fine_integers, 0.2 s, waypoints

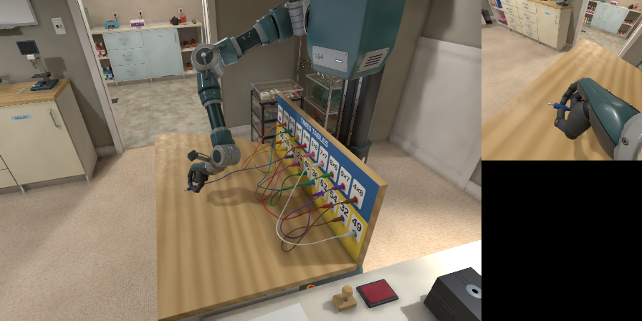R 522 -174 53, 45 -2 -89, -8 -100 -2, 1, tips 18 35 106, 19 56 108, 6 45 63, -10 42 56, -22 42 51. Base. Camera 771 601 689, -43 -72 -55, -85 53 -4
52236,-17378,5288,30512,-1236,7307,89,1762,3466,10613,1893,5645,10764,646,4465,6289,-997,4246,5601,-2187,4192,5116,0,0,0

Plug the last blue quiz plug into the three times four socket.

49670,-18273,7888,29726,-5128,6296,39,1852,4065,10318,1993,5045,10464,647,4466,6281,-991,4302,5540,-2140,4156,5150,-14,6,-1
